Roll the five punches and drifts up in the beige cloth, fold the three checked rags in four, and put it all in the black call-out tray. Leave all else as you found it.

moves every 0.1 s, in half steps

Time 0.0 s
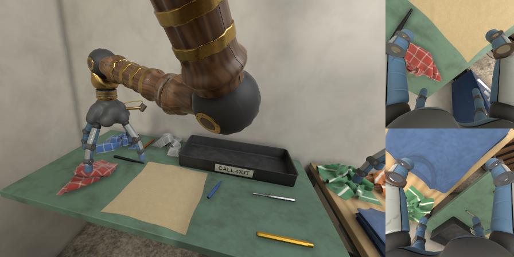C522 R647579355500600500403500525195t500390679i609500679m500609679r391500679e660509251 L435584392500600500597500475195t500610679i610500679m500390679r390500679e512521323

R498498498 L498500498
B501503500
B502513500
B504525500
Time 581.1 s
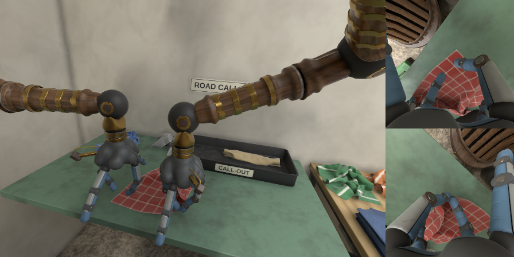C522 R495612362500600499406500534000t500492679i628500672m499510681r384500677e588497353 L445610376500600500404500528035t500528679i646500657m500473679r354500658e342530370

hold
L498504498
L498512498
L498520498500504500500
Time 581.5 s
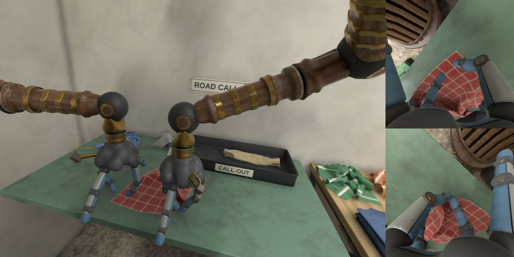C522 R495612362500600499406500534000t500492679i628500672m499510681r384500677e588497353 L445612376500600500404500529035t500528679i646500657m500473679r354500658e342530370

L498526498
L500530498502504500500
L498528498502504500500
L498522498500504500500
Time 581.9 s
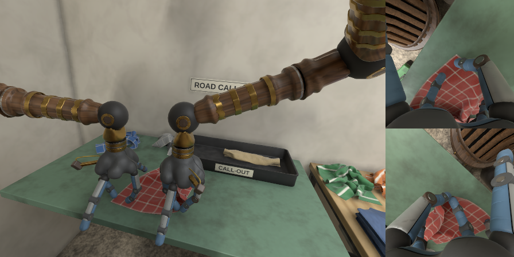C522 R495612362500600499406500534000t500492679i628500672m499510681r384500677e588497353 L445618376500600500405500532035t500528679i646500657m500473679r354500658e342531370

L500514498500504500500
L500506498
hold
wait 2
L500500498
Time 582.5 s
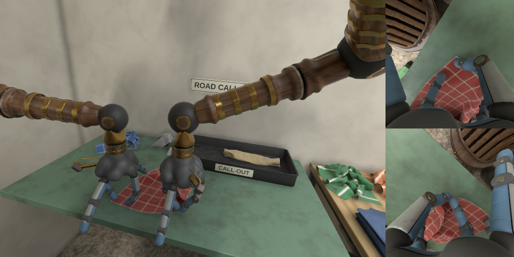C522 R495612362500600499406500534000t500492679i628500672m499510681r384500677e588497353 L445620376500600500406500534035t500528679i646500657m500473679r354500658e343531370

L500502498
L502504498
L500506498
L502506496m500499500
L506504496
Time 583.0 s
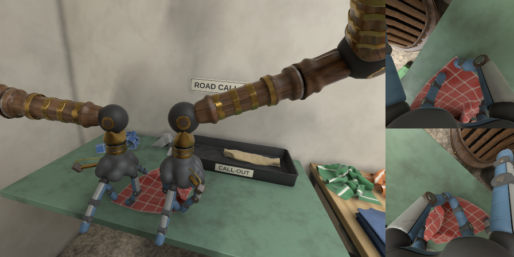C522 R495612362500600499406500534000t500492679i628500672m499510681r384500677e588497353 L445620376500600500406500534034t500527679i646500657m500474678r354500658e343531370

L508504494m500498501
L510504495
L508504494t500501501
Lt500502501m500497502
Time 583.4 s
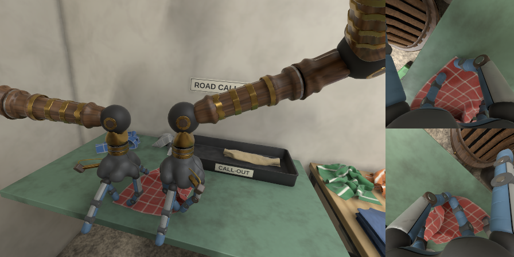C522 R495612362500600499406500534000t500492679i628500672m499510681r384500677e588497353 L446620375499600500406499534033t500527678i646500657m500474678r354500658e344532370

Lm500496502
L502504496
hold
Lt500496500m500503501
Lt500495500
Lm500504500
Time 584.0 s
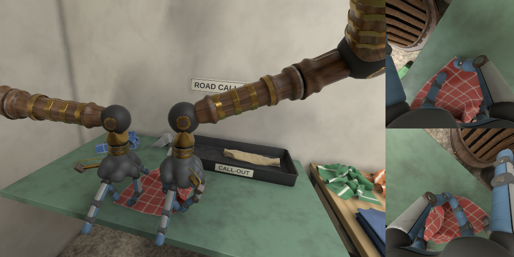C522 R495612362500600499406500534000t500492679i628500672m499510681r384500677e588497353 L446620375499600500406499534031t500526679i646500657m500475678r354500658e345532370

Lt500496500m500504500
L500502498t500496500m500504500
L500502498t500496501
L500504498t500496501m500504501
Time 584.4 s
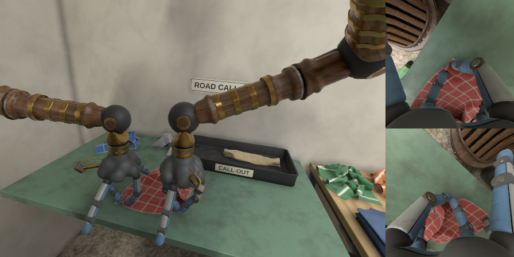C522 R495612362500600499406500534000t500492679i628500672m499510681r384500677e588497353 L447620375500600500406500534020t500520678i646500657m500480678r354500658e345532370

Lt500496501m500503501
Lt500496500m500504500
Lt500495500m500504500
Lt500495500m500504500
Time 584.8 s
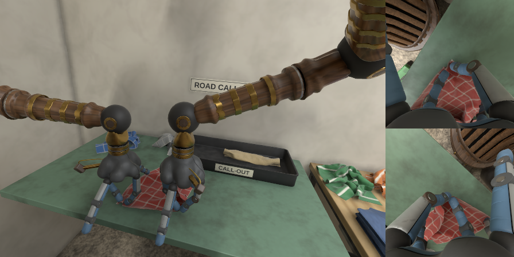C522 R495612362500600499406500534000t500492679i628500672m499510681r384500677e588497353 L447620375500600500406500534009t500514679i646500657m500485678r354500658e345532370

Lt500499500m500504500
L498502498t500503500m500504500
Lm500504500
L500504498m500505500
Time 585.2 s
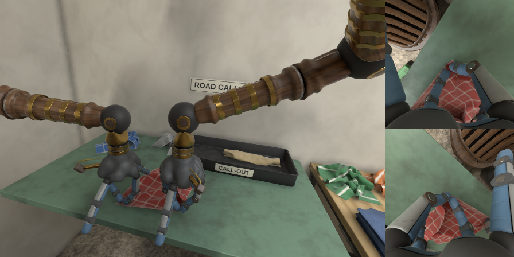C522 R495612362500600499406500534000t500492679i628500672m499511681r384500677e588497353 L447620375500600500406500534004t500513678i646500657m500489679r354500658e344532370

Lm500502500
Lt500497499i499500501m500503498
Lt500493497i497500503m500508495r504500503
Lt500492496i493500506m500509494r509500507
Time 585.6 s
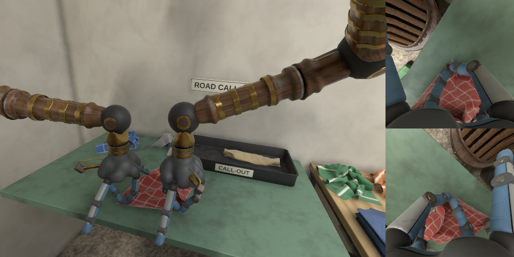C522 R495612362500600499406500534000t500492679i628500672m499511681r384500677e588497353 L447620375500600500406500534002t500513678i645500658m500491678r354500658e344532370

Li492500506r508500507
Li492500506r508500506
Li492500506r508500506
Li492500505r508500506
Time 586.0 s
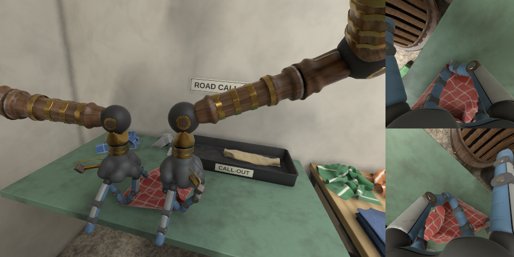C522 R495612362500600499406500534000t500492679i628500672m499511681r384500677e588497353 L447620375500600500406500534000t500512678i636500665m500492678r366500667e345532370

Li492500505r508500505
Li492500505r507500505
L498502498i493500504r503500502
Lt500494497i493500504m500510495r503500502
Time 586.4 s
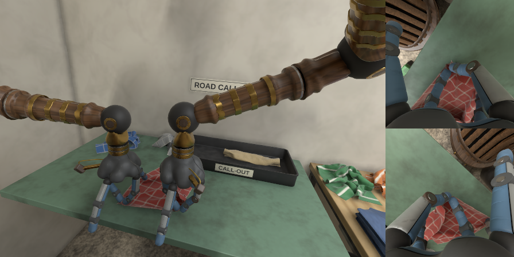C522 R495612362500600499406500534000t500492679i628500672m499511681r384500677e588497353 L447620375500600500406500534000t500512678i626500671m500492678r372500672e344532370

Lt500492496i493500504m500513493r499500499
Li494500503m500513492
Lt500491495i494500503
Li495500503
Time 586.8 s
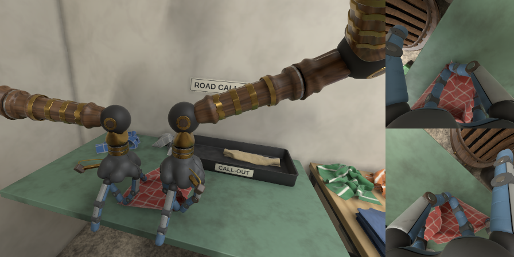C522 R495612362500600499406500534000t500492679i628500672m499511681r384500677e588497353 L447620375500600500406500534000t500511678i619500675m500492678r376500674e344532370

hold
hold
hold
hold
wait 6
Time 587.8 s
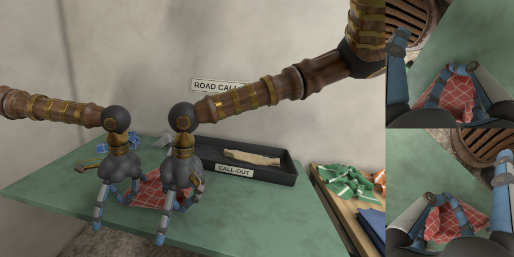C522 R495612362500600499406500534000t500492679i628500672m500511681r384500677e588497353 L447620375500600500406500534000t500511678i616500677m500491678r376500674e344532370

R502494502502498500500 L500490502500498500500
R502488508502496500500 L500474508
R503474512500494500500 L501452512500496500500
R505462514500492500500 L501438512500494500500
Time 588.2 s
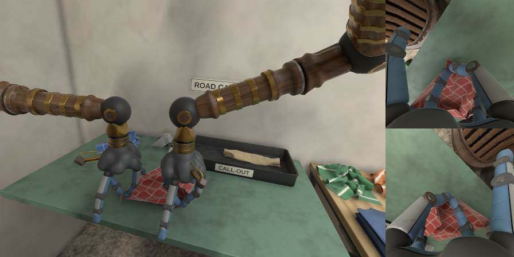C522 R496608364500600500405500530000t500492679i628500672m500511681r384500677e589494354 L447613377500600500405500531000t500511678i616500677m500491678r376500674e344531371

R505454512500492500500 L503432510
R506450508500492500500 L501430510500496500500
R504446506502494500500e508454508 L502430508
R504444506502496500500 L500430506500498502500
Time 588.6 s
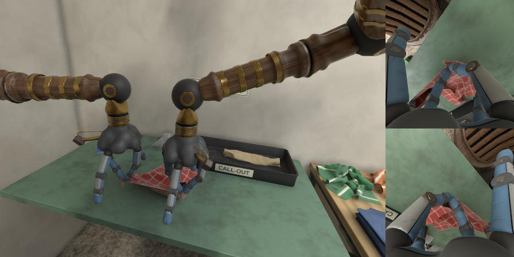C522 R497599366500600501403500526000t500492679i628500672m500511681r384500677e591485355 L447599379501600500404501529000t500511678i616500677m500491678r376500674e343527374

R504440506 L500430506
R504436504 L502430506
R504432504 L502430504500500500500
R504430502 L500432504e502464532
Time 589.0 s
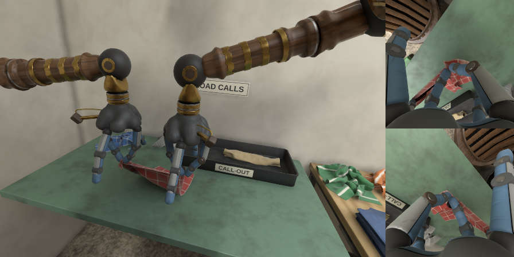C522 R497583368500600501403499525000t500492679i628500672m499511681r384500677e593476355 L447582381500600500404500528000t500511678i616500677m500491678r376500674e344523378

R502430500e506448502 L500434504e503442546
R502430500 L500434502m500514492e503426552
R504430502 L500434502e503422550
R504432500 L500432500e504434540
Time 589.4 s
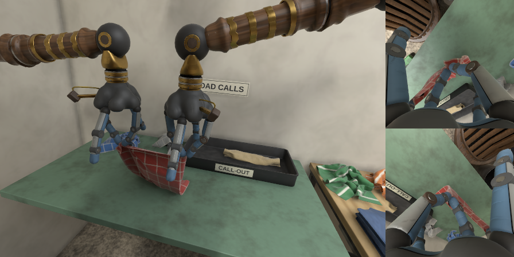C522 R498567369500600501403499525000t500492679i628500672m499511681r384500677e595464355 L447567382500600500404500528000t500511678i616500677m500491678r376500674e344508389

R502432496 L498430498e502424538
R500430492 L496430494e502422534
R499430488 L497430490e503444524
R497432484 L497432486e505456518
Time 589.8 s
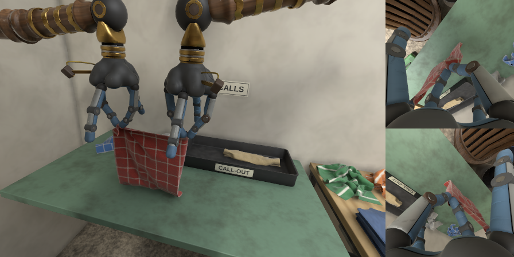C522 R498552367500600501403499525000t500492679i628500672m499511681r384500677e597454353 L447552381500600500404500528000t500511678i616500677m500491678r376500674e344494395

R497432480 L493432482e503428522
R497436476 L493436478e501420522
R497452478 L495450478e501450514
R497468484 L495466484
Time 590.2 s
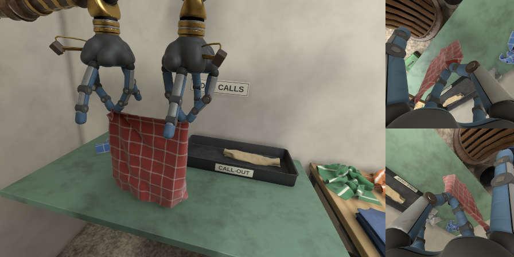C522 R497539363500600501403499525000t500492679i628500672m499511681r384500677e597445351 L446540376500600500404500528001t500511678i616500677m500491678r376500674e345480399

R499484490 L496484492
hold
hold
hold
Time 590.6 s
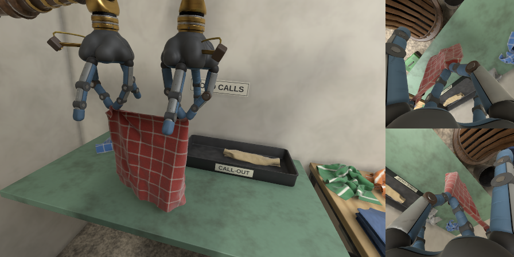C522 R497538362500600501403499525000t500492679i628500672m499511681r384500677e597444351 L445539376500600500404500528001t500511678i616500677m500491678r376500674e345479400

hold
hold
hold
hold
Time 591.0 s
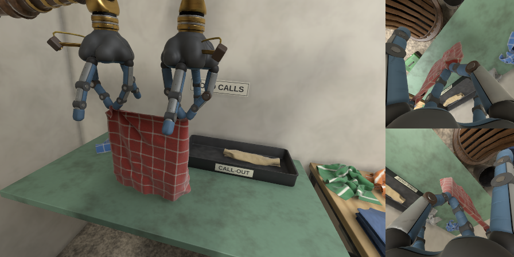C522 R497538362500600501403499525000t500492679i628500672m499511681r384500677e597444351 L445539376500600500404500528001t500511678i616500677m500491678r376500674e345479400

hold
hold
hold
hold
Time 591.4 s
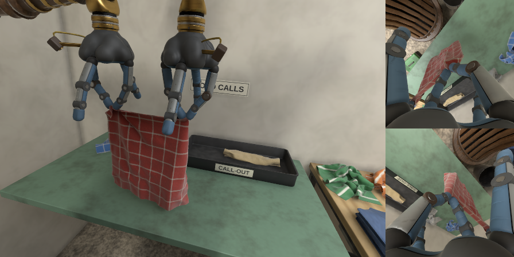C522 R497538362500600501403499525000t500492679i628500672m499511681r384500677e597444351 L445539376500600500404500528001t500511678i616500677m500491678r376500674e345479400

hold
hold
hold
hold
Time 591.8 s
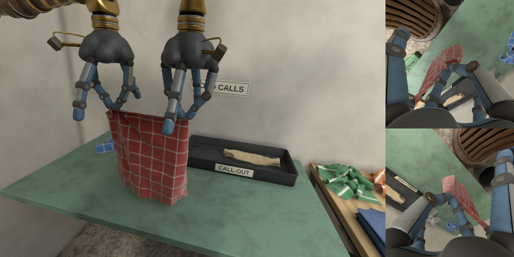C522 R497538362500600501403499525000t500492679i628500672m499511681r384500677e597444351 L445539376500600500404500528001t500511678i616500677m500491678r376500674e345479400

hold
hold
hold
hold
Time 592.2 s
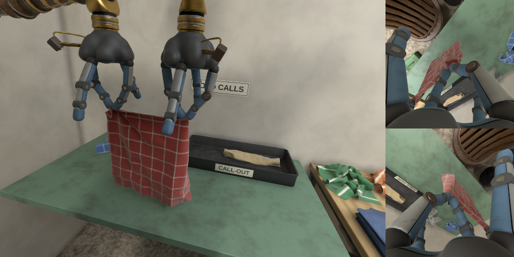C522 R497538362500600501403499525000t500492679i628500672m499511681r384500677e597444351 L445539376500600500404500528001t500511678i616500677m500491678r376500674e345479400

hold
hold
hold
hold
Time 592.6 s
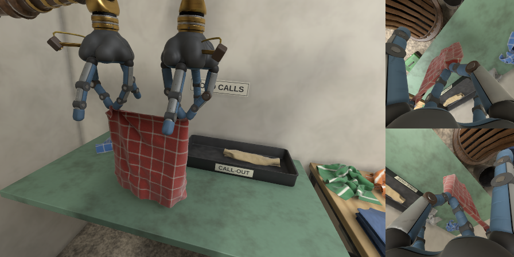C522 R497538362500600501403499525000t500492679i628500672m499511681r384500677e597444351 L445539376500600500404500528001t500511678i616500677m500491678r376500674e345479400

hold
hold
hold
hold
